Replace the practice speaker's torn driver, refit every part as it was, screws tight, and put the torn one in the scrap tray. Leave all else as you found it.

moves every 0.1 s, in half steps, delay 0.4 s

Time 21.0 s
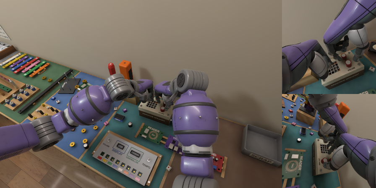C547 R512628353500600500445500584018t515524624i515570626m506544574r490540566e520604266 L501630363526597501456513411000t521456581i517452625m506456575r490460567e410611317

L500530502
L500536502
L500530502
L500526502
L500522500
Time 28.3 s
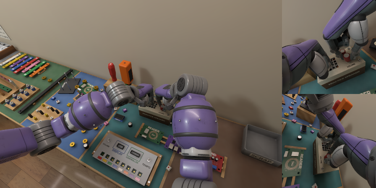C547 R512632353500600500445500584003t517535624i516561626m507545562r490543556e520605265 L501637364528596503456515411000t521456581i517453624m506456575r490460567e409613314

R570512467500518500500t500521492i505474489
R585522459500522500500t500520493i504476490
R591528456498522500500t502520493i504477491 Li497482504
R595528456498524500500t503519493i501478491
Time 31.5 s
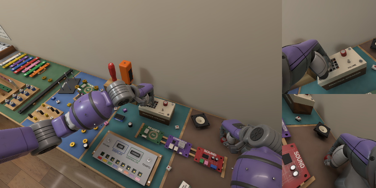C547 R570652323501600500494500600005t515532624i516560626m507545562r490543556e533608239 L501637364528596503457516411000t521456581i518456623m506456575r490460567e409613315

Rt500498500i500502500 Li499496501
Rt500498500i500502500 Li500499501
Rt500492500i499508500m500499504r500498504 Li499495502
Rt500495500r500499505 Li500501500
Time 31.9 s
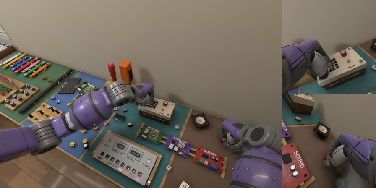C547 R570652323501600500494500600008t515530624i515562626m507545562r490543556e533608239 L501637364528596503457516411000t521456581i518455623m506456575r490460567e409613315

Rm500499508r500499505 Li500499501
Rm500500504r500499505 Li500504499
Rr500499505 Li500502500
Rm500500502r500499504 Li501504498
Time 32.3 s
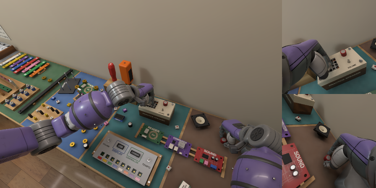C547 R570652323501600500494500600017t515524624i515568626m507544565r490542559e533608239 L501637364528596503457516411000t521456581i518454623m506456575r490460567e409613315

Li501504498
hold
Rm499500502
hold
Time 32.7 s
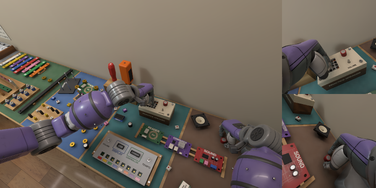C547 R570652323501600500494500600018t515524624i514571626m507544569r490541565e533608239 L501637364528596503457516411000t521456581i518456623m506456575r490460567e409613315

Rm500500502
R500492502m500500502 Li500503498
R500472502i500499499m500500502 Li500504498
R497460504500498500500
R485464512500496500500
R465472527500490502500 Li501505498
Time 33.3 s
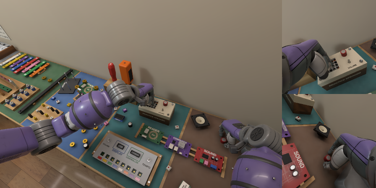C547 R570652323500600500494500600018t515524624i515571626m506543572r490541566e533608239 L501637365528596503457515411000t521456581i518457622m506456575r490460567e409613315

R447474541500484502500
R432474551500480500500
R424474556500478500500 Li501505497
R419474561500478500500
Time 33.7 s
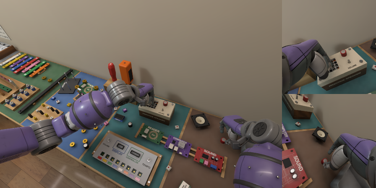C547 R568644325501600500492500600018t515524624i515570625m506543574r490541566e534607240 L501637365528596503457515411000t521456581i518458622m506456575r490460567e409613315

R421472560498478500500 Li500503499
R417470561500478502500 Li500501500
R421472559500478502500
R421472559500476500500 Li500502499
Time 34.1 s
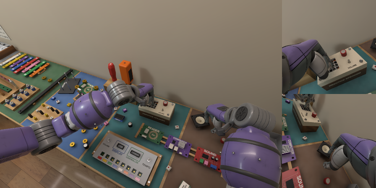C547 R552638336500600500477500597018t515524624i515570625m506543574r490541566e531606249 L501637365527596503457515411000t521456581i519461620m506456575r490460567e409613315

R421472559500476500500 Li500501500
R426478554500480500500
R437486546500484500500
R454498536500488502500 Li499497501
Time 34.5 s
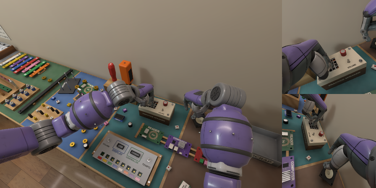C547 R534632348500600500461500592018t515524624i515570625m506543574r490541566e527603261 L501637364527596503457515411000t521457581i519463620m506456575r490460567e409613315

R471508524500492502500e494486517 Li499496501
R487512512500494500500e504492503 Li498494502
R499508506 Li498494502
Li498494502
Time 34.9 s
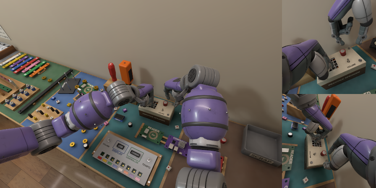C547 R519627359501600500448500585018t515524624i515570625m506543574r490541566e521598272 L501637364527596502456514411000t521458581i519463620m506456575r490460567e409613315

Li497493502
Li497491503
Lt500499500i497490503
Li496489504
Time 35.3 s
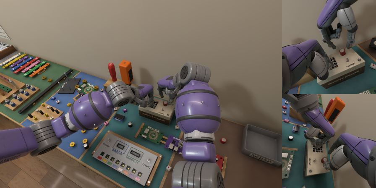C547 R516628361500600500445500583018t515524624i515570625m506543574r490541566e522597272 L501637363527596502456514411000t521458581i519461621m506456575r490460567e409613314

R503504506 Li496488504
Li496487504
Li495485505
Li495484505
Li495483505
R502506504 Li495482505
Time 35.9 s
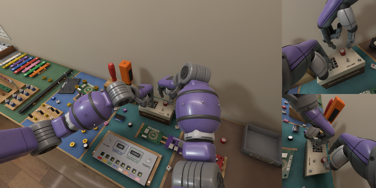C547 R516628361500600500445500584018t515524624i515570625m506543574r490541566e522597273 L501637363527596502456514411000t521458581i519461621m506456575r490460567e409613314

R502518502 Li494481505
R502530502 Li494480505
R502534502 Li494479506
R502532502 Li494478506
R502520502 Lt500498499i493477506
hold
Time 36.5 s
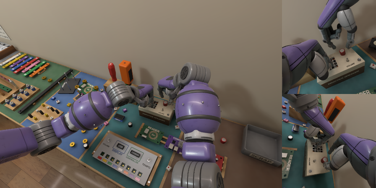C547 R516630361500600500445500584018t515524624i515570625m506543574r490541566e521598272 L501637363527596502456514411000t521458581i519460621m506456575r490460567e409613314

R502504504 Li493476506
Li493477506
Rt500503500i500498500 Li492474506
Rt500505500i500496500 Li492473506
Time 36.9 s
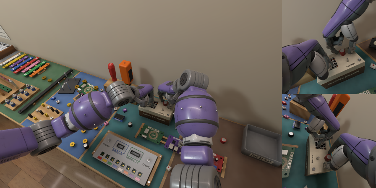C547 R516635361500600500445500584018t515524624i515570625m506543574r490541566e521599271 L501637363527596502456514411000t521457581i519460621m506456575r490460567e409613314

Li492472506
Rt500505500i500496500
Rt500505500i500496500 Li493475504
Ri500496500 Li493475504
Rt500505500i500496500 Li493476503
Rt500505500i500495500
